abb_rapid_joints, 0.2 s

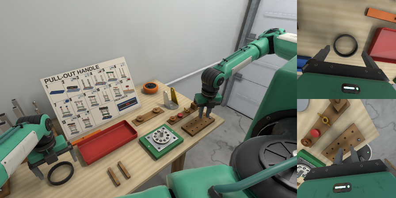R joints 82 50 -106 129 71 -77 115, 410 -190 61, 0 0 -100, -54 -84 0, 25. L joints 80 62 -98 89 86 -72 25, 595 445 47, 0 -1 -100, -4 -100 1, 106. Torso joints 608. Base. Camera 103 403 598, 64 -51 -58, -64 -77 -2
T_ROB_R: MoveAbsJ [81.5,49.8,-105.8,129.1,71.0,-76.6,115.1], vmax, fine, tool0;
T_ROB_R: g_MoveTo 24.7;
T_ROB_L: MoveAbsJ [79.6,62.3,-98.0,89.2,85.6,-72.2,25.5], vmax, fine, tool0;
T_ROB_L: g_MoveTo 105.8;
Set_torso [608.5];
Set_base [0.0,0.0,0.0];

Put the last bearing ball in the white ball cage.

T_ROB_R: MoveAbsJ [81.4,56.5,-107.3,131.0,69.6,-75.4,110.6], vmax, fine, tool0;
T_ROB_R: g_MoveTo 25.6;
T_ROB_L: MoveAbsJ [79.6,62.2,-98.0,89.1,85.6,-72.2,25.4], vmax, fine, tool0;
